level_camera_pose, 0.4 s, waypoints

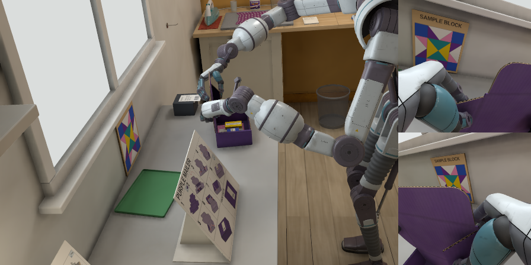R -44 948 2064, 9 73 -68, -99 -1 -14, 41, tips 21 24 153, 29 84 155, 5 85 154. L -47 944 1849, -3 71 71, 100 0 4, 0, tips 22 -48 153, 31 -65 155, 6 -67 154. Base. Camera 1941, -6 48 87, 99 11 0
R489737766509573432401499486041t500500500i500500500m500500500 L488736712497571571600500504000t500500500i500500500m500500500 B500500500

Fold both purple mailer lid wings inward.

R489737766505573432400499491032t501501500i500490500m500492500 Lt505486496i499512495m501504498
